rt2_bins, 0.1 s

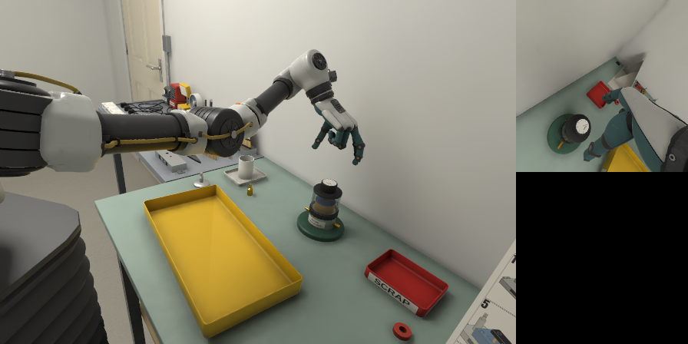R 513 -597 247, 0 0 -100, -42 -91 0, 96, tips 15 -12 123, 23 106 124, 6 106 125, -10 40 66, -21 39 60. Base. Camera -242 -536 552, 87 16 -47, 22 -97 8

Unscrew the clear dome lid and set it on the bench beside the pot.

0 129 128 122 128 128 128 0 128 128 128 128 128 128 128 128 128 128 128 128 128 128 128 128 128 128
